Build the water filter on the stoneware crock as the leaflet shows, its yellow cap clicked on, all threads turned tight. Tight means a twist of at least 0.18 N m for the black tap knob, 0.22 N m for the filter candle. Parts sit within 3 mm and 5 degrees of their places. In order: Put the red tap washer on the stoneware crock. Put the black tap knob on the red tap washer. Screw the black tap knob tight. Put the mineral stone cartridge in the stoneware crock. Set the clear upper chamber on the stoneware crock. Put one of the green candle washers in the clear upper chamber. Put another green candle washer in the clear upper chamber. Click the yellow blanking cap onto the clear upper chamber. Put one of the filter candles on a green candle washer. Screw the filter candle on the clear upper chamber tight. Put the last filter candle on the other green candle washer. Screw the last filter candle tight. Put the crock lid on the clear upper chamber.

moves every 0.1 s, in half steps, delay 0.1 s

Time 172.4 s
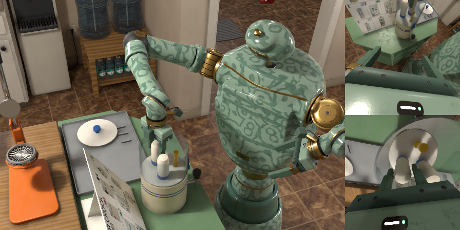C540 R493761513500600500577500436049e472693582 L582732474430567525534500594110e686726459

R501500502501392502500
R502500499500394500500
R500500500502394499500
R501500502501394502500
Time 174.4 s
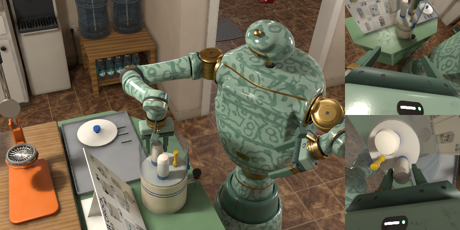C540 R493761513500600500403500477049e467728578 L582732474430567525534500594110e686726459

hold
R500498500500500500500
R500500500500500500460
R501500502500500500460
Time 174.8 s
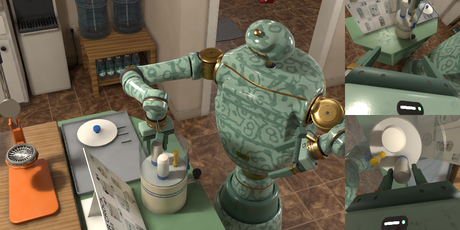C540 R493760513500600500408500461046e467728578 L582732474430567525534500594110e686726459

R501500502500502500461
hold
R500500500500524500500
R500500500500568500500
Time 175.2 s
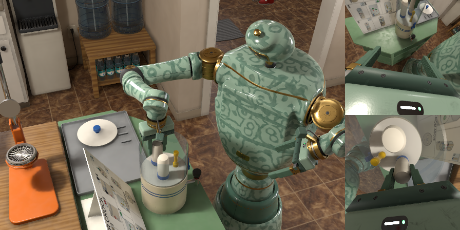C540 R493760513500600500407500464039e467728578 L582732474430567525534500594110e686726459

R498500501500598500500
R498500501500608500500
R498498501500608500500
R498498501500608500500
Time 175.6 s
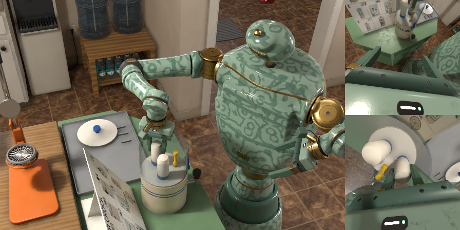C540 R494761513500600500407500536039e467722579 L582732474430566525534500594110e686726459

R496498501500608500500
R496498501500608500500
R496498501500608500500
R496498501501608502500
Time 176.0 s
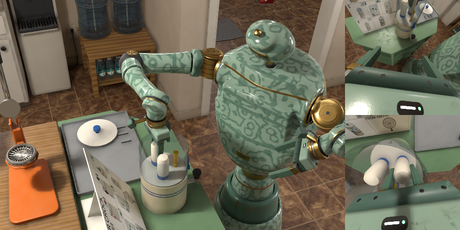C540 R494761513501600500464500593039e467714581 L582732474430566525534500594110e686726459

R496498501501610502500
R494498502501608502500
R494498502500608500500
R494498502498608501500
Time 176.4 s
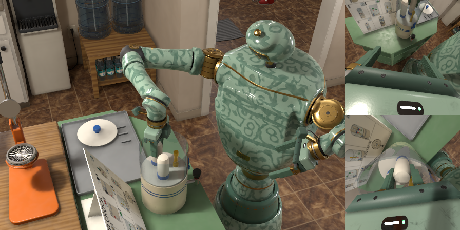C540 R494761513501600500544500590039e468707582 L582732474430566525534500594110e686726459

R496498501501608502500
R496498501501608502500
R497498503501608502500
R497496503500610500500
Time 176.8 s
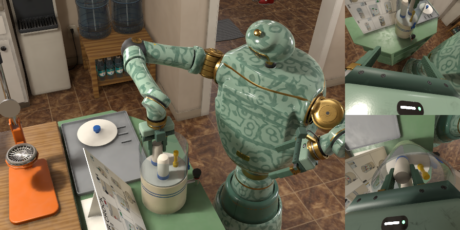C540 R494761513500600500596500527039e469700582 L582732474430566526534500594110e686726459

R497496503500608500500
R497496503500606500500
R499496503500608500500
R499496503500608500500
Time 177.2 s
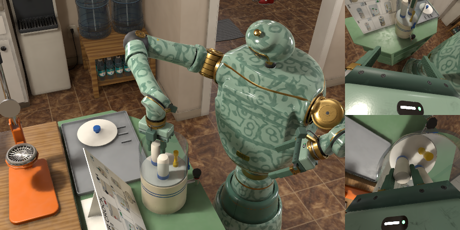C540 R493761513500600500585499447039e472693582 L582732474430566525534500594110e686726459

R499496503500608500500
R501496502500608500500e512478498
R501496502500584500500e503494501
R500496500498540501500
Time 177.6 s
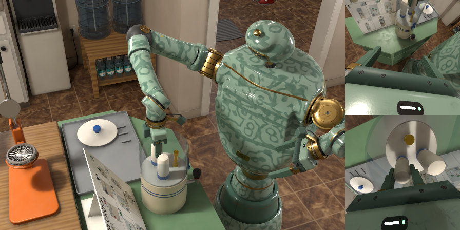C540 R493761513500600501520501402039e475687581 L582732474430567525534500594110e686726459

hold
hold
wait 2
R500496500498500501510
hold
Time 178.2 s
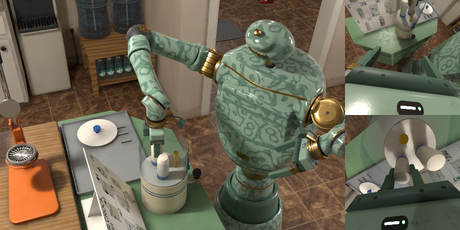C540 R493761513500600500510501401039e475686581 L582732474430567525534500594110e686726459

R501496502
hold
R501500502500492500500
R501500502500452500500
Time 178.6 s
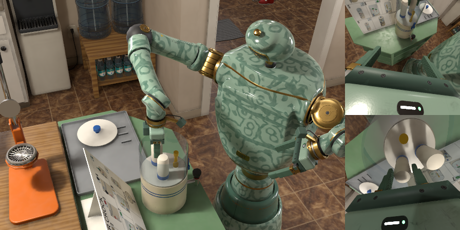C540 R493761513500600500511500401049e475686581 L582732474430567525534500594110e686726459

R501500502500412500500
R500500500501396502500
R500502500501392502500
R501500502500392500500
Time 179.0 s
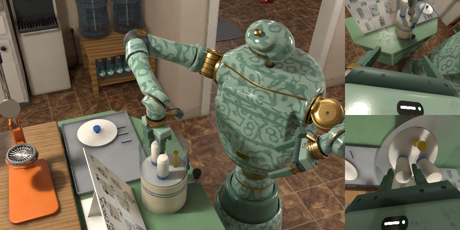C540 R493761513499600500570500428049e472692582 L582732474430567525534500594110e686726459

R501500502502394499500
R501500502501392502500
R500500500501392502500
R501500502500392500500
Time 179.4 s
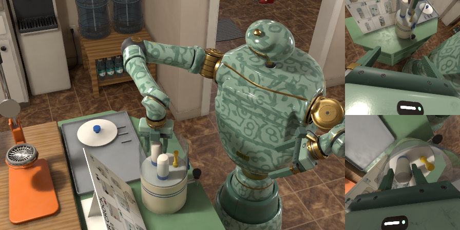C540 R493761513500600499600500504049e469700582 L582732474430567525534500594110e686726459

R501500502500394500500
R501500502501394502500
R500500500501392502500
R502500499500392500500
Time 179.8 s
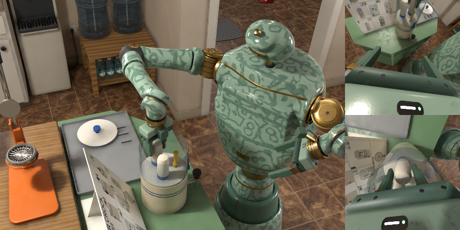C540 R493761513500600500565501576049e468707582 L582732474430567525534500594110e686726459

R501500502500394500500
R501500502501394502500
R501500502501392502500
R500500500500392500500
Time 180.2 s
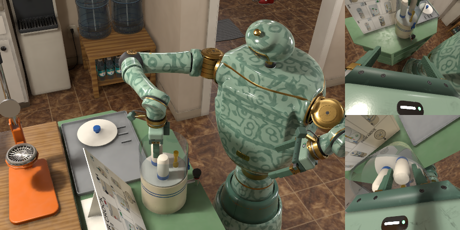C540 R493761513500600500487500599049e467714581 L582732474430567525534500594110e686726459

R500500500500392500500
R501500502500392500500
R503500501502392499500e501538491
R503500501500394500500
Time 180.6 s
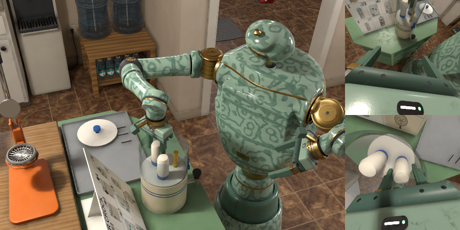C540 R493761514500600500418500557049e466720580 L582732474430567525534500594110e686726459

R500502500500394500500
R500500500500394500500e502520495
R501500502500400500500e501504497
R501500502500438500500
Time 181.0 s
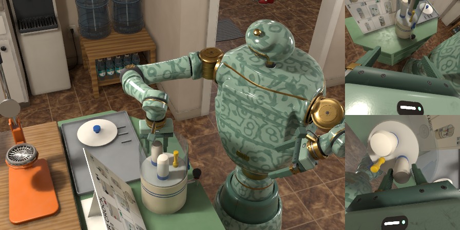C540 R493761513500600500402500479049e467727578 L582732474430567525534500594110e686726459

R500498500500478500500
hold
R500500500500502500460
R501500502500502500460
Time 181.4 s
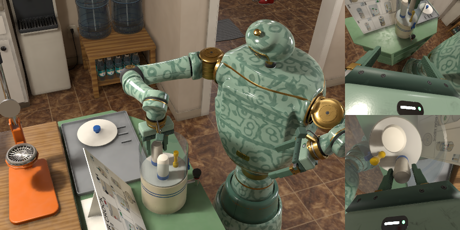C540 R493761513500600500408500461046e467728578 L582732474430567525534500594110e686726459

R501500502501500502461
R500500500500500500500
R500500500500508500500
R500500500501548502500
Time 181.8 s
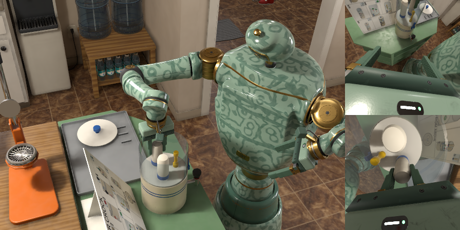C540 R493761513500600500408500462039e467728578 L582732474430567525534500594110e686726459

R500500500500588500500
R498500501500604500500
R498500501500608500500
R498500501500608500500
